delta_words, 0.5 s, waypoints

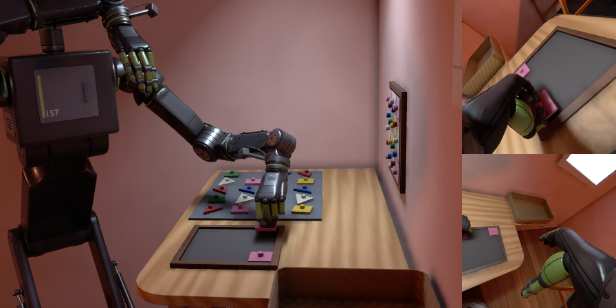R -212 114 1229, 0 100 0, 56 0 -83, 96, tips 15 -12 123, 21 106 124, 4 106 125, -13 107 122, -28 104 102. L 65 500 1313, 0 100 1, 36 -1 93, 3, tips 18 -34 106, 18 -58 108, 7 -45 63, -10 -42 56, -22 -42 51. Base. Camera 1311, -1 23 97, 100 6 0

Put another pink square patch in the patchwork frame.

R right 0 tipaway 0 L down 12 away 1 ccw 1 close 3t500497498i501505497m500500500r500501501l500500500 B500500500
